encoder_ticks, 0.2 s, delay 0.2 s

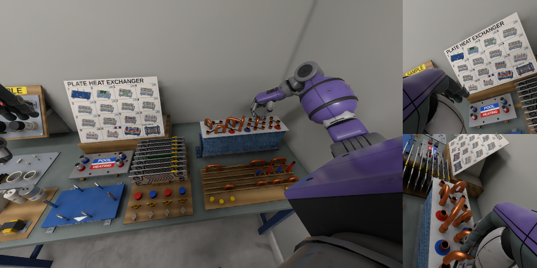R joints 33 59 10 75 82 -89 -54, 433 -494 231, 0 1 -100, 77 64 1, 8, tips 15 36 125, 23 59 125, 7 58 126, -10 42 56. L joints 125 58 -83 127 -99 91 -111, 409 167 444, 0 0 -100, -100 0 0, 96, tips 15 12 123, 21 -106 124, 4 -106 125, -13 -107 122. Torso joints 517. Base. Head -27 44. Camera 103 -38 609, 64 -33 -70, -46 -89 0
2427,2714,2161,2898,2983,1038,1436,8,15,36,125,23,59,125,7,58,126,-10,42,56,3474,2704,1108,3494,922,3080,783,96,15,12,123,21,-106,124,4,-106,125,-13,-107,122,517,0,0,2048,1740,2549

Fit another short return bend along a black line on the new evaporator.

2447,2708,2146,2872,2975,1043,1416,0,16,48,121,23,54,124,6,50,122,-10,42,57,3474,2705,1109,3493,922,3080,783,96,15,12,123,21,-106,124,4,-106,125,-13,-107,122,517,0,0,2048,1740,2549
